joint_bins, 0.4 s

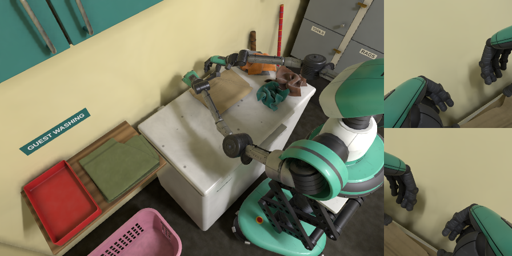R joints 82 20 -82 51 62 -27 35, 764 -72 932, 28 30 -91, 93 13 33, 22, tips 15 29 124, 21 66 125, 4 66 125, -12 65 121, -28 68 109. L joints 64 4 -32 48 33 -40 14, 764 39 933, 29 -32 -90, -93 13 -34, 28, tips 15 -25 125, 21 -68 125, 4 -69 125, -13 -69 122, -28 -71 109. Torso joints 259. Base. Camera 36 675 1906, 44 -36 -83, -68 -74 -4

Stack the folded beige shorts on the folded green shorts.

135 154 129 169 124 101 139 98 128 124 128 128 133 128 128 133 128 128 133 128 128 133 128 121 141 125 169 123 91 145 103 128 131 128 128 125 128 128 125 128 128 126 128 128 125 128 128 128 128 128
